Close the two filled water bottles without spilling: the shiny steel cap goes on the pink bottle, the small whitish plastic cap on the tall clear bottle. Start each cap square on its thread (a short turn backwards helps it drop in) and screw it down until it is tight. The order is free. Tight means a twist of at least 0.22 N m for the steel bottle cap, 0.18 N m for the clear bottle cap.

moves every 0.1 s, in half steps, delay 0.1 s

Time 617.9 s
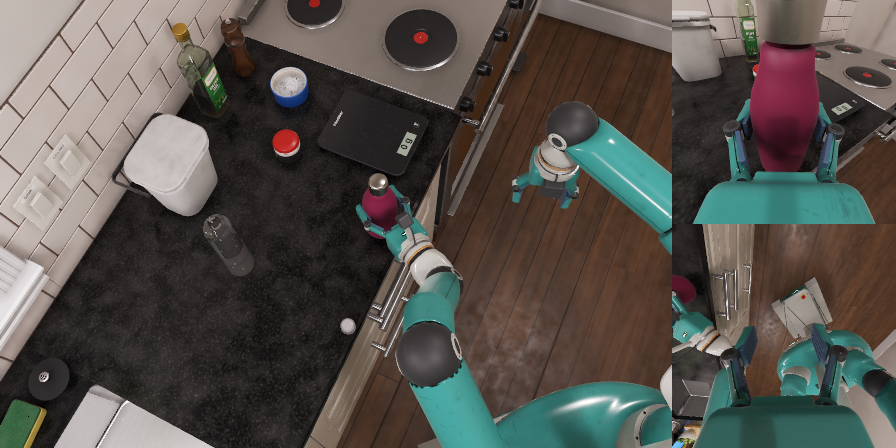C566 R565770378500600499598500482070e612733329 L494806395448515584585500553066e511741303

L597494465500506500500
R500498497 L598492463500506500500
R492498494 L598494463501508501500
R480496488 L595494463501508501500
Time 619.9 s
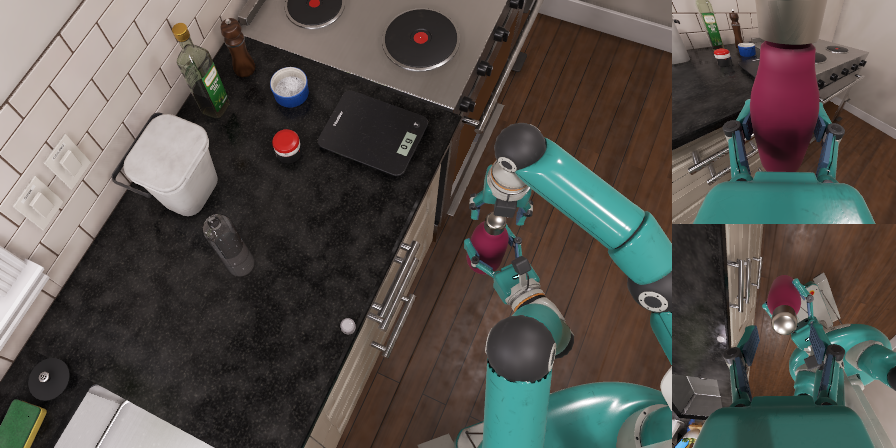C566 R545773372500600500598500482061e597740329 L544806374459514590591500541066e542733303

R501534499
R501524499
R501512499
hold
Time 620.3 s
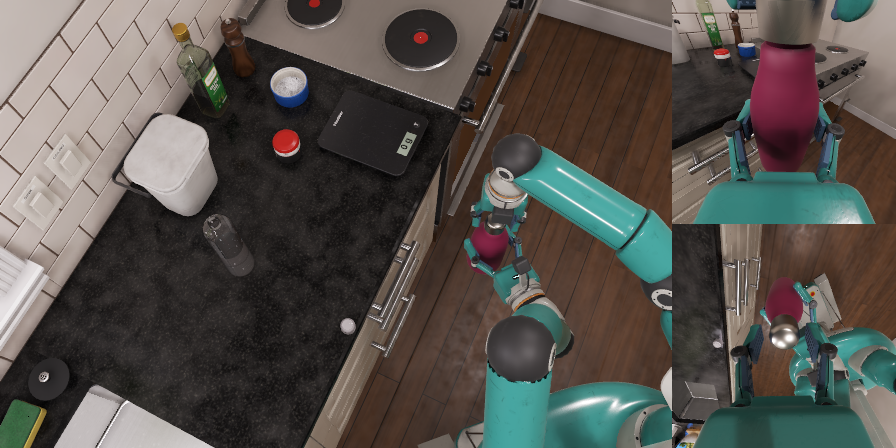C566 R546780372500600500598500483055e600738328 L544806374459514590591500541066e542733303

hold
R500496497500500500460
R500496497500500500460
R500496497500500500460
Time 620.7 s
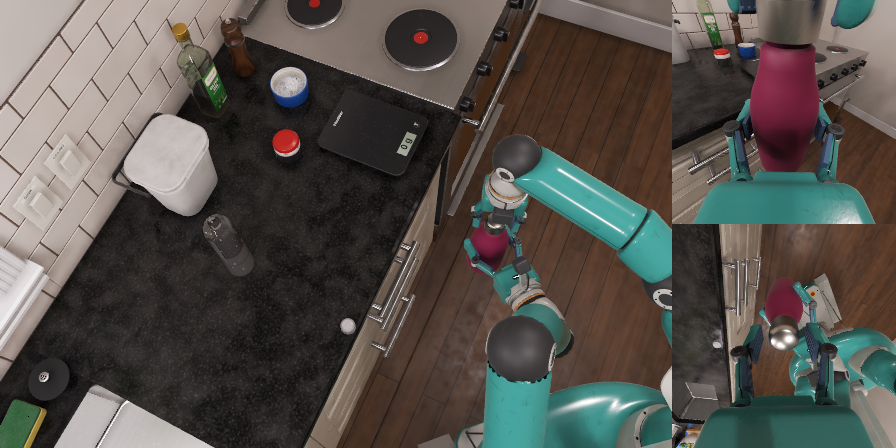C566 R546780372500600500598500482053e601737328 L544806374459514590591500541066e542733303

R501496499501500501460
R501498499501500501462
hold
R500498497500504500500
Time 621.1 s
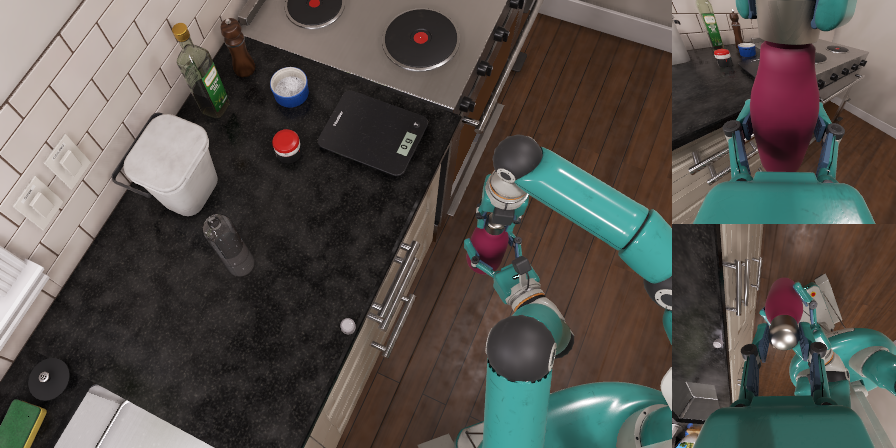C566 R546780372499600500598501482037e601737328 L544806374459514590591500541066e542733303

R499498499500526500500
R499498499500552500500
R501498499500576500500
R501498499500594500500
